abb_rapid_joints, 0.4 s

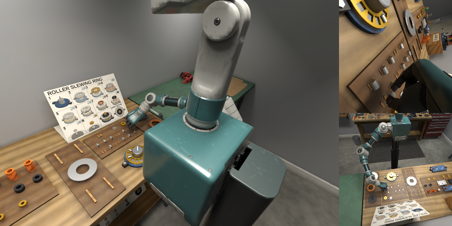R joints 44 51 -57 73 108 -53 -111, 594 -236 46, 47 7 -88, -16 99 -1, 3, tips 15 33 124, 16 58 126, 7 44 67, -10 41 60, -21 40 54. Torso joints 819. Base. Camera -78 294 757, 49 -66 -57, -75 -65 11
MoveAbsJ [44.5,50.9,-57.2,73.0,107.8,-53.5,-110.7], vmax, fine, tool0;
g_MoveTo 3.1;
Set_thumb [15.4,33.0,124.4];
Set_index [16.2,57.9,125.7];
Set_middle [6.8,44.3,67.3];
Set_ring [-9.9,40.8,59.9];
Set_little [-21.2,40.1,54.3];
Set_torso [819.0];
Set_base [0.0,0.0,0.0];

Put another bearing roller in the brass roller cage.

MoveAbsJ [44.8,52.5,-57.9,76.8,109.1,-65.6,-119.0], vmax, fine, tool0;
g_MoveTo 0.0;
Set_thumb [16.0,37.2,123.4];
Set_index [16.8,53.8,124.4];
Set_middle [6.7,44.3,67.1];
Set_ring [-10.0,41.0,59.7];
Set_little [-20.8,40.1,53.8];
Set_base [0.0,0.1,0.0];
